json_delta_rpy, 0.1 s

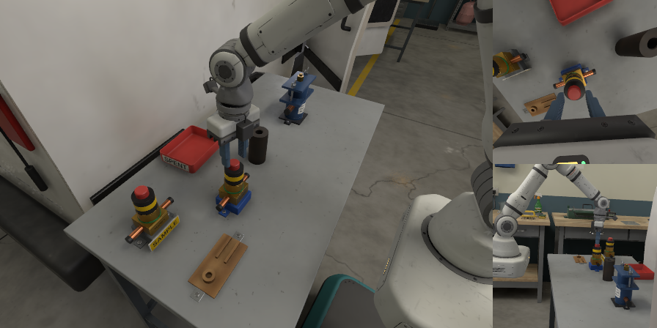R 561 137 966, -1 0 -100, -19 -98 1, 41. Base. Camera 272 515 1387, 41 -61 -68, -81 -58 3

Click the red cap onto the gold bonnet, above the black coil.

{"arm": {"position": {"x": -7.9, "y": 1.0, "z": 13.8}, "grip": 0.72}}
